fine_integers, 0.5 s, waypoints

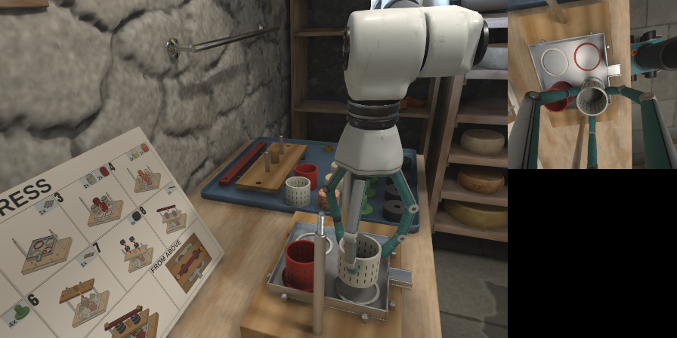R 427 29 113, 0 0 -100, -75 66 0, 54, tips 0 -34 199, 29 17 199, -28 16 199. Base. Camera 432 450 453, 31 -85 -43, -95 -31 -6
42676,2869,11276,12977,-28581,40,5398,0,-3382,19880,2916,1689,19917,-2842,1608,19925,0,0,0

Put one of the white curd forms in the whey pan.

42613,3058,10076,12980,-28597,-14,3947,0,-2072,19613,1216,489,19417,-1042,608,19425,3,-8,2
